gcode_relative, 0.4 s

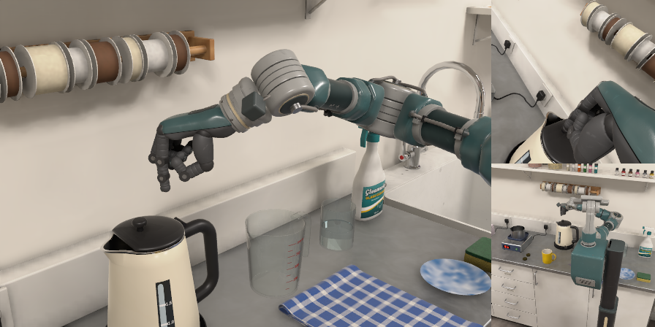R 395 -586 319, 28 -20 -94, 56 -76 33, 0, tips 21 44 81, 17 48 124, 6 44 74, -10 40 67, -22 38 60. Camera 805 12 614, -65 -68 -35, -73 69 0

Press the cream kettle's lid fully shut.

G91 G1 X-22.4 Y28.7 Z23.8 A-0.1 B0.6 C-0.1 S0.0
M100 (index) 0.1 0.1 0.1
